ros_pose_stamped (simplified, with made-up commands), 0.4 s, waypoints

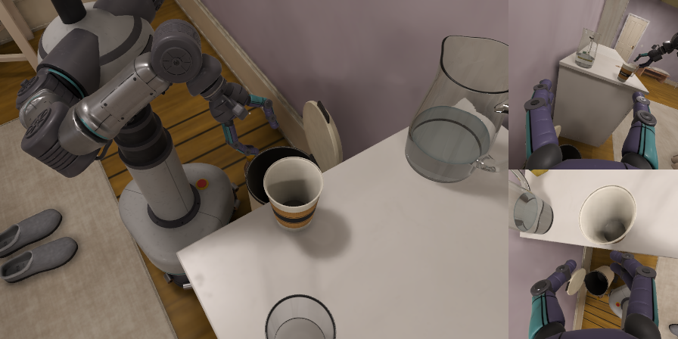R 459 -194 1047, 57 5 -82, -41 -85 -34, 37, tips 0 -24 96, 8 23 97, -8 24 97. L 282 227 1054, 83 -56 -7, -53 -81 23, 83, tips 0 50 96, 8 -49 97, -8 -49 97. Camera 624 -541 1526, -27 50 -83, 93 36 -8
right_pose: {position: {x: 0.4592, y: -0.1940, z: 1.0468}, orientation: {x: -0.919, y: 0.257, z: -0.278, w: 0.106}}
right_gripper: {position: 0.0366}
right_thumb: {thumb_x: 0.0000, thumb_y: -0.0245, thumb_z: 0.0960}
right_index: {index_x: 0.0076, index_y: 0.0232, index_z: 0.0966}
right_middle: {middle_x: -0.0076, middle_y: 0.0236, middle_z: 0.0968}
left_pose: {position: {x: 0.2819, y: 0.2271, z: 1.0536}, orientation: {x: 0.719, y: -0.133, z: 0.624, w: 0.274}}
left_gripper: {position: 0.0832}
left_thumb: {thumb_x: 0.0000, thumb_y: 0.0500, thumb_z: 0.0960}
left_index: {index_x: 0.0076, index_y: -0.0494, index_z: 0.0967}
left_middle: {middle_x: -0.0076, middle_y: -0.0494, middle_z: 0.0967}

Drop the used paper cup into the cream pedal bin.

right_pose: {position: {x: 0.4716, y: -0.2680, z: 1.0616}, orientation: {x: -0.928, y: 0.235, z: -0.286, w: 0.030}}
right_gripper: {position: 0.0369}
right_thumb: {thumb_x: 0.0000, thumb_y: -0.0249, thumb_z: 0.0960}
right_index: {index_x: 0.0076, index_y: 0.0240, index_z: 0.0962}
right_middle: {middle_x: -0.0076, middle_y: 0.0237, middle_z: 0.0964}
left_pose: {position: {x: 0.2820, y: 0.2272, z: 1.0538}, orientation: {x: 0.719, y: -0.133, z: 0.624, w: 0.274}}
